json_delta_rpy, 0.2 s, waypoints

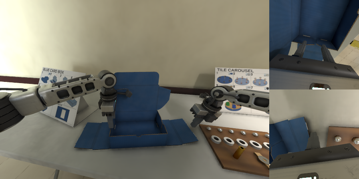R 514 -312 30, 16 21 -96, 5 -98 -21, 0. L 491 104 81, 1 0 -100, -100 -5 -1, 52. Base. Camera 131 -1 409, 91 -1 -42, -1 -100 0

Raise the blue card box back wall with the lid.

{"right": {"position": {"x": 0.0, "y": 0.0, "z": -10.0}, "rotation": {"roll": -0.2, "pitch": 0.0, "yaw": -0.1}}, "left": {"position": {"x": 0.0, "y": -0.5, "z": -6.9}, "rotation": {"roll": 0.0, "pitch": 0.4, "yaw": 0.0}, "grip": 0.48}, "base": {"forward": -0.4, "left": 0.0, "turn_left": 0.0}}
